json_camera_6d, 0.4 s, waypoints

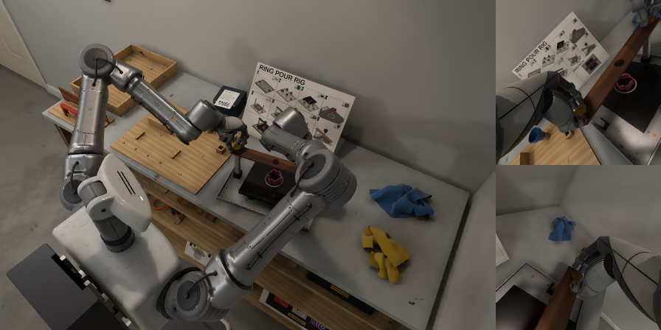R 234 22 1230, 1 64 76, 94 27 -23, 24, tips 15 31 134, 26 72 135, 7 70 135, -11 44 65. L -42 -68 1307, 1 65 76, -74 51 -43, 23, tips 15 -32 134, 25 -72 136, 7 -69 135, -10 -43 64. Base. Camera 2002, 0 -64 -77
{"right": {"position": [0.234, 0.022, 1.230], "rotation": [0.354, -0.717, 0.600, 0.935, 0.265, -0.235], "gripper": 0.024, "thumb": [0.015, 0.031, 0.134], "index": [0.026, 0.072, 0.135], "middle": [0.007, 0.070, 0.135], "ring": [-0.011, 0.044, 0.065]}, "left": {"position": [-0.042, -0.068, 1.307], "rotation": [0.670, 0.563, -0.484, -0.743, 0.514, -0.430], "gripper": 0.023, "thumb": [0.015, -0.032, 0.134], "index": [0.025, -0.072, 0.136], "middle": [0.007, -0.069, 0.135], "ring": [-0.010, -0.043, 0.064]}, "base": [0.000, 0.000, 0.000]}

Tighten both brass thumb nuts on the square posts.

{"right": {"position": [0.237, 0.024, 1.230], "rotation": [-0.498, -0.666, 0.555, 0.867, -0.386, 0.315], "gripper": 0.026, "thumb": [0.015, 0.031, 0.135], "index": [0.025, 0.071, 0.135], "middle": [0.007, 0.071, 0.135], "ring": [-0.011, 0.043, 0.072]}, "left": {"position": [-0.040, -0.067, 1.306], "rotation": [0.998, -0.047, 0.031, 0.056, 0.764, -0.643], "gripper": 0.025, "thumb": [0.015, -0.032, 0.134], "index": [0.025, -0.071, 0.136], "middle": [0.007, -0.071, 0.135], "ring": [-0.010, -0.043, 0.071]}, "base": [0.000, 0.000, 0.000]}
